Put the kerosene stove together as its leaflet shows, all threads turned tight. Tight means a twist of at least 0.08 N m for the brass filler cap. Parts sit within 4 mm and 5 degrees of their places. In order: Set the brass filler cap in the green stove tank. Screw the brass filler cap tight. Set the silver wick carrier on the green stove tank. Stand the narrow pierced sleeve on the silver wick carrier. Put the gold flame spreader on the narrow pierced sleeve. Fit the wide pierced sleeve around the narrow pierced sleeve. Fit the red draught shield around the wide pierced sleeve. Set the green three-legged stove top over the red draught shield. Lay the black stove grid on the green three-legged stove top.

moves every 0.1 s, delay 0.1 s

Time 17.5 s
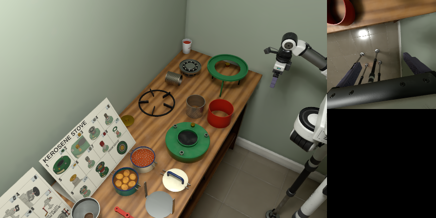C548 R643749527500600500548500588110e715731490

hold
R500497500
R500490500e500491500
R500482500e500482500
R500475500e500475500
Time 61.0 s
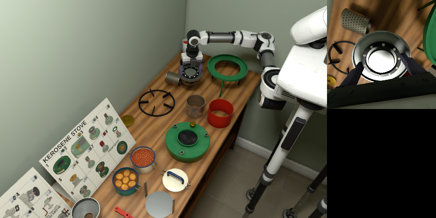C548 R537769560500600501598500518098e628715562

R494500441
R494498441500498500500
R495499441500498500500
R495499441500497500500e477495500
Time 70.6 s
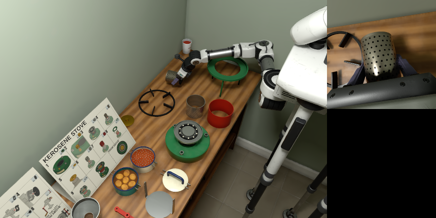C548 R518795576461590518543500590073e629723562

R508480441491499479500e467470500
R509482440490499478500e464478498
R509478441489500477500e459476496
R510479440488500476500e458483495
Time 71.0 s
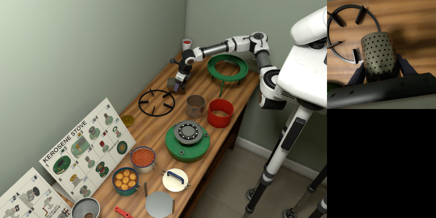C548 R521787553488599506542499591073e615712562

R509478440487500475500e455487493
R509478440487500475500e454491491
R509477440488500475500e455494489
R510476440488500475500e455498487
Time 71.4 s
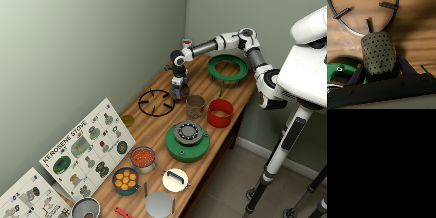C548 R525778529521597490543500590073e597708558

R509475441488500475500e457501486
R509475442488500476500e456504484
R508475442489500477500e459505483
R508476442489500478500e461507482
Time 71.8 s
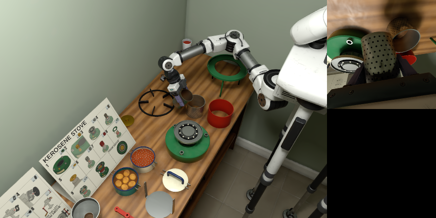C548 R529769506551583476543500591073e581709552

R508476442490500479500e465508482
R507479442491500481500e466510481
R506488442492500484500e469511481
R505500445493500487500
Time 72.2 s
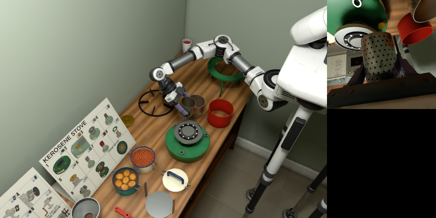C548 R532760482571562467542500591073e567712545

R504516461496500492500
R502525479
R500521493
hold
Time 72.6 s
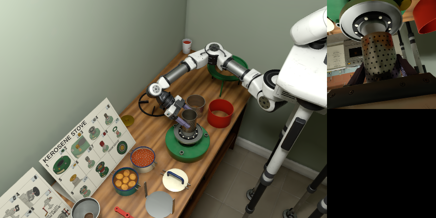C548 R533766469577553464542500591073e561720541

hold
hold
hold
hold
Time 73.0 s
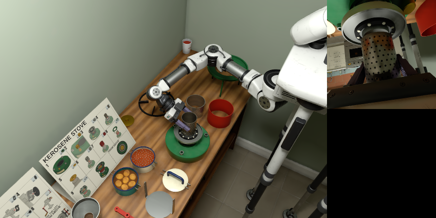C548 R533767468577553464542500591073e561720541

R501506500
R502512501
R501515501
R500512501
R500508500
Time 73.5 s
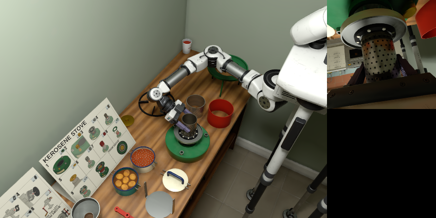C548 R534771469577553464542500591073e561723541

Re499497499
hold
hold
hold
